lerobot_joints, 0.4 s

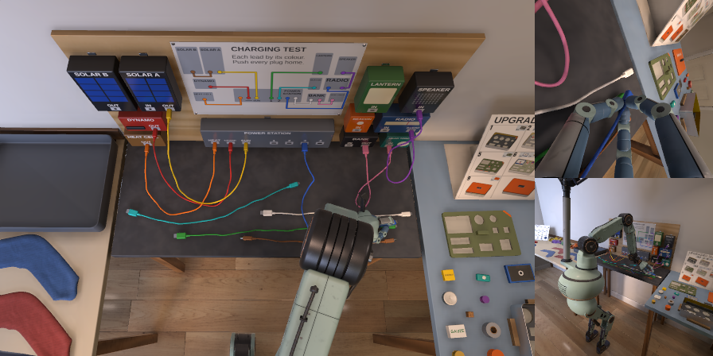R joints 14 49 111 64 -46 49, 471 -299 800, 29 -76 -59, -71 -58 40, 4, tips 0 -9 146, 10 6 148, -9 5 146. Torso joints 263. Base. Camera 178 31 1877, 35 2 -94, 9 -100 1
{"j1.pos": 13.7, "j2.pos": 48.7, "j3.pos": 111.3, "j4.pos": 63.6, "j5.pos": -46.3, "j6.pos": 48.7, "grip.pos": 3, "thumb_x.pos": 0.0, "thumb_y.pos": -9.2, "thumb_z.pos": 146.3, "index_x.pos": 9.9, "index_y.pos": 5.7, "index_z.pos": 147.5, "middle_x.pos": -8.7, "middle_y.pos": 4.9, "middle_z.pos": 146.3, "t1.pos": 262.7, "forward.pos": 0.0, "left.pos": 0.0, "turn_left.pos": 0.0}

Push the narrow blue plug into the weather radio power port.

{"j1.pos": 14.7, "j2.pos": 46.2, "j3.pos": 114.8, "j4.pos": 56.2, "j5.pos": -46.5, "j6.pos": 51.5, "grip.pos": 0, "thumb_x.pos": 0.0, "thumb_y.pos": -3.1, "thumb_z.pos": 143.3, "index_x.pos": 0.2, "index_y.pos": -0.3, "index_z.pos": 142.3, "middle_x.pos": -1.3, "middle_y.pos": 0.9, "middle_z.pos": 142.3, "t1.pos": 262.7, "forward.pos": 0.0, "left.pos": 0.0, "turn_left.pos": 0.0}
